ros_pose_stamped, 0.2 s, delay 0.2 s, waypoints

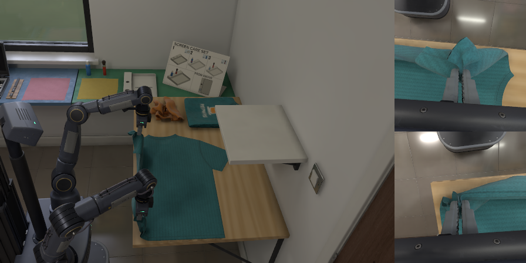R 413 -106 904, -12 0 -99, 2 100 0, 5. L 428 347 979, -13 0 -99, 2 100 0, 5. Base. Camera 406 -1041 2172, 17 75 -64, 99 -15 9
right_pose: {position: {x: 0.4133, y: -0.1060, z: 0.9038}, orientation: {x: -0.012, y: -0.998, z: 0.000, w: 0.061}}
right_gripper: {position: 0.0047}
left_pose: {position: {x: 0.4276, y: 0.3465, z: 0.9794}, orientation: {x: -0.010, y: -0.998, z: 0.001, w: 0.063}}
left_gripper: {position: 0.0051}
base: {forward: 0.0000, left: 0.0000, turn_left: 0.000}

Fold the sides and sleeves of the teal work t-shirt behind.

right_pose: {position: {x: 0.4190, y: -0.1058, z: 0.9040}, orientation: {x: -0.012, y: -0.998, z: 0.001, w: 0.062}}
right_gripper: {position: 0.0063}
left_pose: {position: {x: 0.4384, y: 0.3462, z: 0.9794}, orientation: {x: -0.010, y: -0.998, z: 0.001, w: 0.065}}
left_gripper: {position: 0.0069}
